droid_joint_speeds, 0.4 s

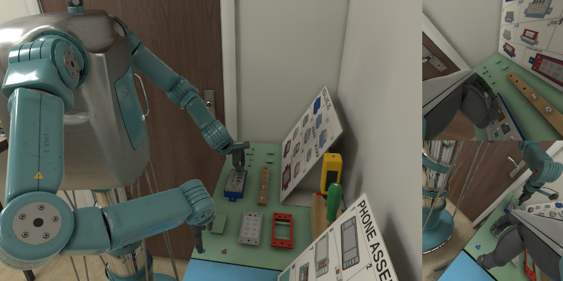R joints 7 56 -39 110 76 -50 -54, 295 -225 51, 0 0 -100, 19 98 0, 64, tips 15 7 124, 21 86 125, 4 86 125. L joints 45 9 -82 80 12 -106 147, 439 93 47, 24 -5 -97, -28 -96 -2, 1, tips 18 -34 106, 19 -57 108, 7 -43 65. Torso joints 459. Base. Camera 328 -820 624, 1 89 -45, 100 -4 -6

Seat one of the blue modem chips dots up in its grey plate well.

[0.00, 0.00, 0.00, 0.01, -0.01, 0.00, 0.01, 0.33, 0.000, 0.000, 0.000, 0.000, 0.000, 0.000, 0.000, 0.000, 0.000, 0.21, -0.67, -0.13, -0.97, 0.58, -0.01, -0.12, 1.00, 0.000, 0.000, 0.000, 0.000, 0.000, 0.000, 0.000, 0.000, 0.000, -0.001, 0.000, 0.000, 0.000]
